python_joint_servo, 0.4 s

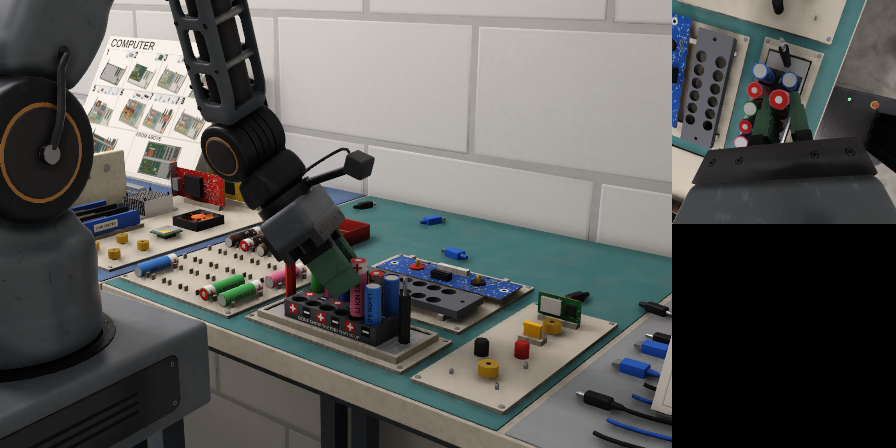R joints -4 28 134 -83 36 150, 415 -86 879, 22 -57 -79, -93 -36 1, 16. Torso joints 515. Base. Camera -319 -603 1213, 78 56 -29, 58 -81 -1
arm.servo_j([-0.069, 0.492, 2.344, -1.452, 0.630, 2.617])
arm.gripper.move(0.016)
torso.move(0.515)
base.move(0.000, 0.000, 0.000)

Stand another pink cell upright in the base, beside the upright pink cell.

arm.servo_j([-0.068, 0.516, 2.342, -1.483, 0.628, 2.654])
arm.gripper.move(0.000)
